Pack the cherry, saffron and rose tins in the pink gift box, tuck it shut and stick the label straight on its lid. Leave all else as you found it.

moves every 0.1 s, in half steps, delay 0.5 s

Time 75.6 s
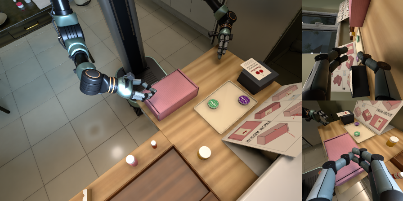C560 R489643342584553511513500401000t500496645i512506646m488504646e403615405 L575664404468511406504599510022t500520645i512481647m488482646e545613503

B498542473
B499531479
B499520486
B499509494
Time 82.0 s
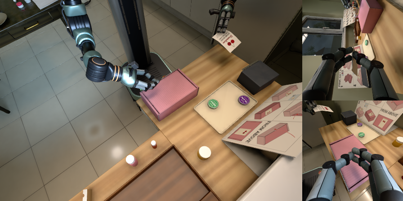C560 R490643351584553511513500401000t500496645i512506646m488504646e407615418 L569642419467511406504599510000t500507646i512493647m488492646e553604536

B497447538
L500498502 B497453533
B498460528
B498468523
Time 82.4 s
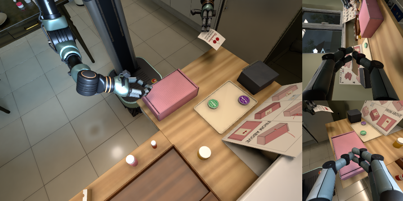C560 R483643344582553523527500404000t500496645i512506646m488504646e391615398 L551641423481511402502599510000t500507646i512493647m488492646e519604536

B498478516
B499488509
hold
hold
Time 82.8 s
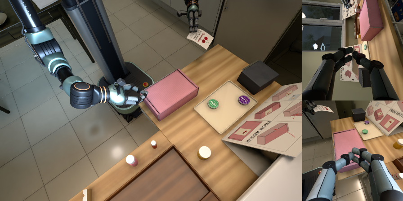C560 R479643338579553532537500407000t500496645i512506646m488504646e381615380 L538641424492511401501599511000t500507646i512493647m488492646e491604532

hold
hold
hold
R507516490502492494500 L477498460502508502500
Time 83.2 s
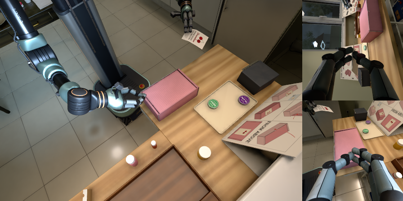C560 R477643335577553535541500409000t500496645i512506646m488504646e377615372 L532641424496511401501599511000t500507646i512493647m488492646e479604530

R521536482505484490500 L462500421504514506500
R528542476507482488500 L457502405503516508500
R524538478507484488500 L455502406504516506500
R513520489505490492500 L455500410504516506500
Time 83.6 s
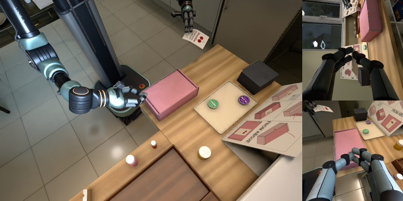C560 R478643336577553535541500409000t500496645i512506646m488504646e377615372 L533642424496511401500599511000t500507646i512493647m488492646e480604530

Rt500502499 L453498410506518506500
L454498412506518506500
L453500410504518506500
L455502410504516506500
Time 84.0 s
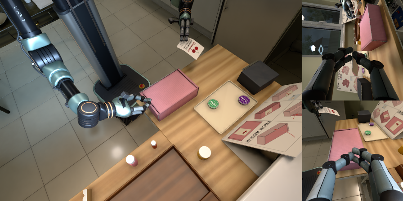C560 R482649333576547544550500413000t500496645i512506646m488504646e386612367 L526642410487512401498599512000t500507646i512493647m488492646e476612518

Ri500499500 L457502409505516508500
L458502415507516509500
L463506427507512511500
L468514443511508515500
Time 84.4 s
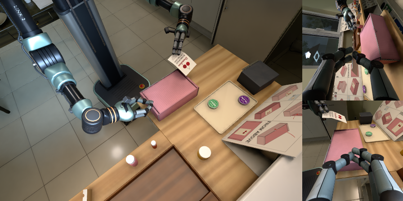C560 R484652331576544548554500416000t500496644i512506646m488504646e390610363 L515643388473514405494599516000t500507646i512493647m488492646e473618498

L477522462514504521500
L484526479518500525500
L489530491520498526500
L494530502520496524500
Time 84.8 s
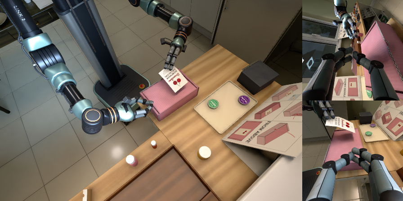C560 R484652331576544548554500416000t500496644i512506646m488504646e390610363 L505644368461515409490597520000t500507646i512493647m488492646e471619478

L494528506518496521500t500497499i500503500
L496520506515496515500t500499500i500501500m500501500
L498510506509498509500t500501500i500499500m500499500
L498504504506500504500t500502500i500498499m500497500
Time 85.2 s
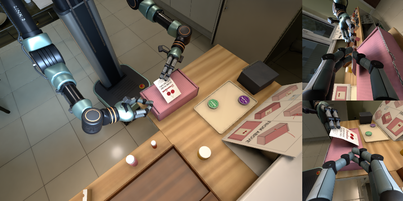C560 R484652331576544548554500416000t500496644i512506646m488504646e390610363 L501649361456518412474591532000t500507646i512493647m488492646e472617467

L498502504504500502500t500504500i500496500m500496500
L498500502504500502500t500505500i500495500m500495500
L500502504504500502500t500510500i500492500m500493501
L500500502t500509499m500495500
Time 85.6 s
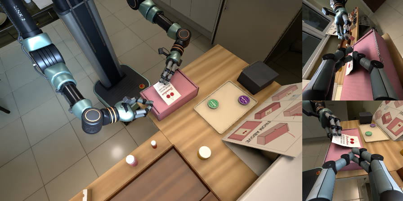C560 R484652331576544548554500416000t500496644i512506646m488504646e390610363 L500655361456523413461582542000t500507646i512493648m488492646e472617466

Lt500508499i500496500m500497500
Lm500499500
hold
hold
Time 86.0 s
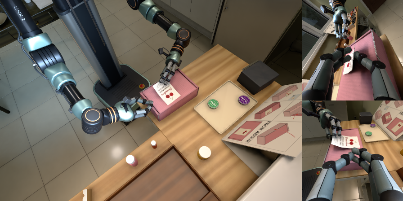C560 R484652331576544548554500416000t500496644i512506646m488504646e390610363 L499656361455525414459580544006t500512646i512489647m488488646e472617466

Lt500499500
Lt500498500
R500498502 L500498504
Lt500498500
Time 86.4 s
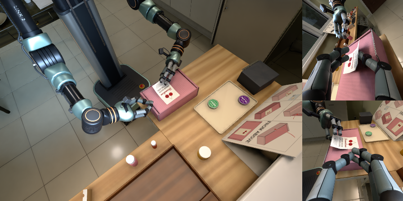C560 R484652331576544548554500416000t500496644i512506646m488504646e390610363 L499656362455525414459579545020t500521645i512484647m488484646e473616466

Lt500498500
L500498502
Lt500498501
hold
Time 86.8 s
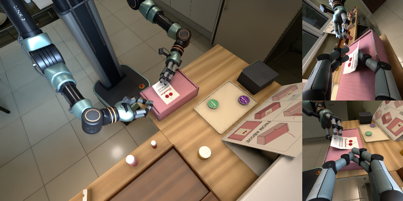C560 R484652331576544548554500416000t500496644i512506646m488504646e390610363 L499656362455525414459579545019t500520645i512484647m488484646e473616466

R515502511
R546508526
R568510535
R573512540
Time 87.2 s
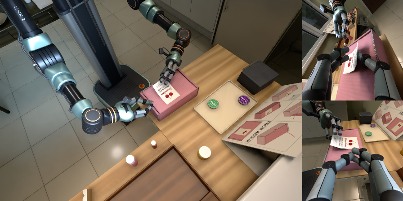C560 R484652331576544548554500416000t500496644i512506646m488504646e390610363 L499656362455525414459579545017t500518645i512484647m488484646e473617466

R571512539
R569512537
R554516528498500500500
R525526516 Lt500500499
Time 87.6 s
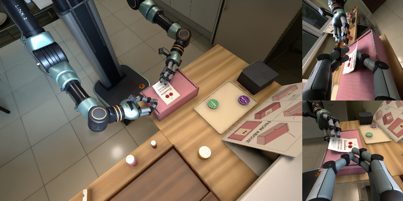C560 R490653334576543548554501416000t500496644i512506646m488504646e394609364 L499656362455525414459580545015t500517646i512484647m488484646e473617466

R509526509
R517512511 Lt500501499
R525506518t500501499 Lt500501500
R528504522
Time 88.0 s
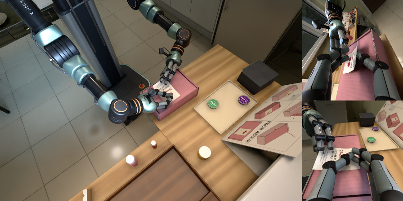C560 R506657342576543549554500416000t500496644i512506646m488504646e406606367 L500656362455525414459580545015t500516646i512484647m488484646e473617466

R513504513
R486504497
R463504481
R452506472
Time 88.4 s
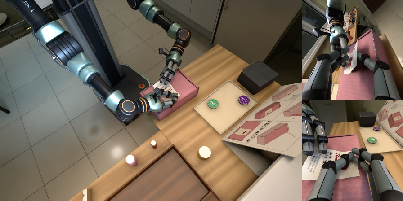C560 R511660344576543548554500416000t500496645i512506646m488503645e413601365 L499656362455525414459580545016t500517645i512484647m488484646e473616466

R452506470
R452506472
R455506489
R461508517
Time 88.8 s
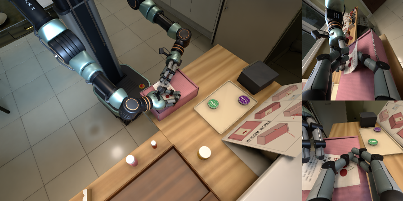C560 R512660345576543548554500416000t500495644i512505646m488503645e415600365 L500656362455525414459580545017t500518645i512484647m488484646e473616466

R477508534m500499500
R503506536
R526506534
R534506531
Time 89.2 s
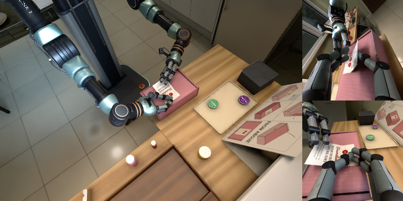C560 R503660339576543548554499416000t500495644i512505646m488503646e409603364 L500656362455525414459580545016t500518645i512484647m488484646e473616466

R536506531
R534506531
Lt500499501
R488506501
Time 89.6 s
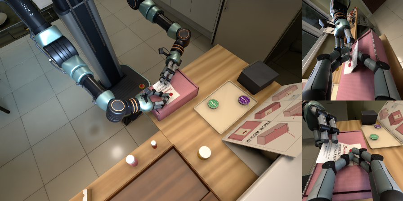C560 R502660345576543548554499416000t500496644i512505646m488503645e403608369 L499656362455525414459580545016t500517645i512484647m488484646e473616466

R479510482t500501500m500501501
R496514470
R506514468t500501499
R504514476m500504502 Lt500500499
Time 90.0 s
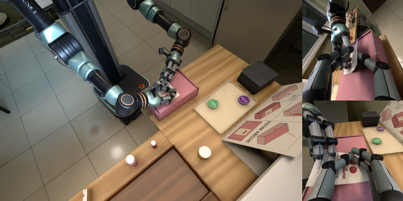C560 R509660350576543548554499416000t500495644i512505646m488502645e409607372 L499656362455525414459580545016t500517645i512484647m488484646e473616466

Lt500501499
Rt500502499m500505502
R492514495
Rt500502499
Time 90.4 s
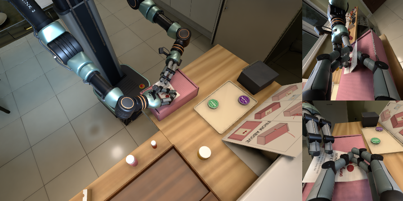C560 R509660348576543549554500416000t500494645i512505646m488500644e410605369 L500656362455525414459580545015t500516646i512484647m488484646e473616466

Rm500506503
Rt500502499
L500498500508500505500
Rt500501499m500507503 L500500500519500513500
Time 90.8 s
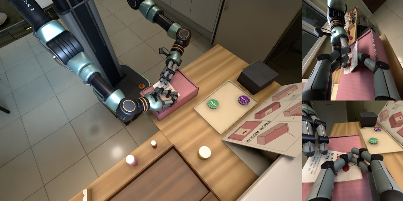C560 R510660345576542549554500416000t500493645i512505646m488499644e413601365 L499656362455525414459580545016t500517646i512484647m488484646e473616466

L500500498529500520500
L500500500532500522500
L498500502531500520500
Rm500508503 L496502502531500520500
Rt500501499 L496502504530500522500
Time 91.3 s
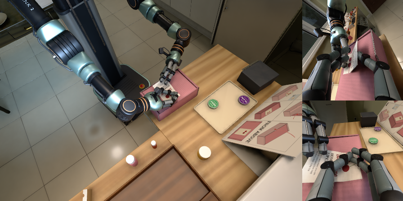C560 R510661345576543549554500416000t500493645i512505646m488499643e414601365 L499656362455525414459579545016t500517645i512484647m488484646e473616466

L493502508532500522500
L491500511531500520500
L489500515529500518500
L484498521521500516500
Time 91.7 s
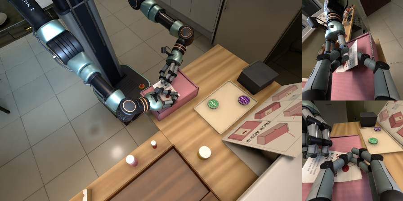C560 R510661345576543549554500416000t500492644i512505646m488498643e414601365 L499657362450537422447559561016t500517645i512484647m488484646e475615463

Rm500508504 L480496527513500511500
Rt500501500 L492490531510500503500t500509500i500491500m500491500
Rt500500499 L513478535508500499500
Rt500500499 L540476525506498494500
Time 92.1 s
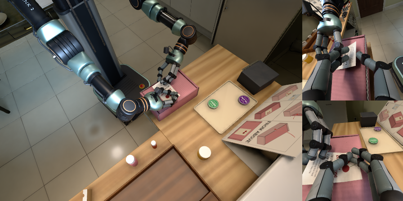C560 R510661345576543549554500416000t500492644i512505646m488499643e414601365 L498657364443545431440534572016t500517645i512484647m488484646e477614460

Rt500500499m500508503 L565482511509494491500
Rt500500501 L577496488509494489500
R490514495t500500501 L579518466509496491500
Rm500509504 L561530460507496492500
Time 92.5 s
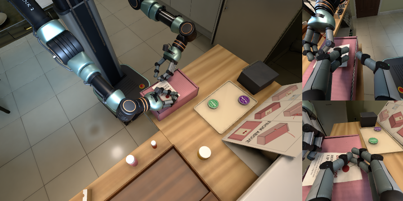C560 R510660345576542549554500416000t500492644i512505646m488499643e414601365 L495656370440549437437520575019t500519645i512482647m488483647e475615463

L538532471
L519530485502498496500
L506526494
L500518498
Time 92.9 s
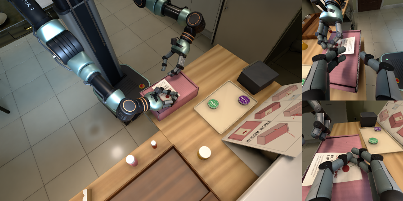C560 R510660345576543549554500416000t500492643i512505646m488499642e414600365 L508653373445556438436519574034t500526645i512475647m488475647e482613463

L500510500
L500512500
hold
Lt500500501
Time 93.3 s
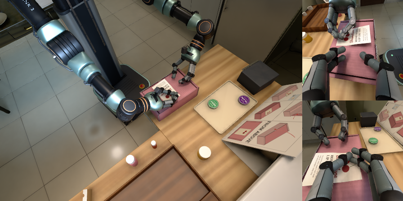C560 R510661345576543549554500416000t500492644i512505646m488499642e413601365 L518660367448560439435519574034t500526645i512475647m488475647e492606455

Lm500499501
hold
hold
R477514512
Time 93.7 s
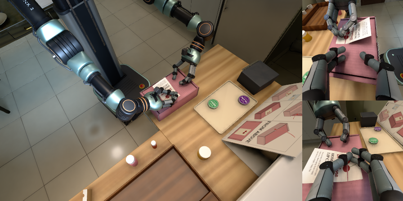C560 R510660345576543549554500416000t500492644i512505646m488500643e414601365 L518661366448560439435519574034t500526645i512475647m488475646e492605454

R462514529
R455514543t500504499i500499500m500501501 L498512500
R452514549t500512495i500493497m500487495 Lm500498501
R452514549t500519490i500487494m500479491
